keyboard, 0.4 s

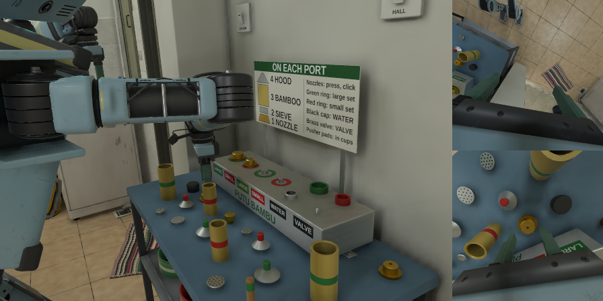R -86 399 980, 1 100 -1, -21 1 98, 49. L -450 117 1199, 0 100 1, -66 -1 75, 110. Base. Camera 463, -2 30 95, 100 7 0

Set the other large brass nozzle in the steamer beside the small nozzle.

R> a1 f4
